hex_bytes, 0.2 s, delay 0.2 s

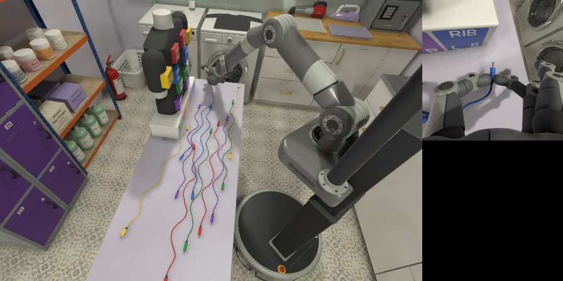R 4 833 1178, -35 82 45, 43 -29 86, 4, tips 0 -15 158, 30 95 176, 0 12 161, -30 95 176. Base. Camera 887, 3 76 64, 100 -3 0

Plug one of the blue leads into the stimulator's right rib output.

88D7B785283090C64DFF7800800800800800800800800800800800800800800800
